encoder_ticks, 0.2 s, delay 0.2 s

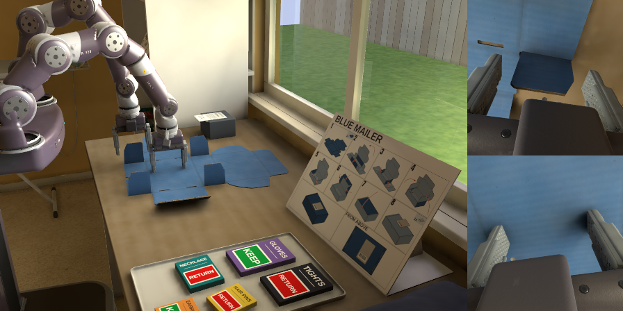R joints -24 46 25 78 14 28 -80, 464 16 16, 0 13 -99, 100 3 0, 92. L joints -16 17 43 105 0 15 -74, 356 106 54, 0 0 -100, -100 -2 0, 94. Torso joints 664. Base. Camera 321 -1429 667, 23 89 -39, 97 -25 -1
1779,2574,2337,2938,2211,2368,1133,92,1871,2240,2537,3239,2052,2221,1208,94,664,0,0,2048

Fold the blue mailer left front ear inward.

1781,2587,2342,2929,2229,2359,1117,92,1881,2280,2535,3200,2053,2220,1198,94,663,0,0,2048
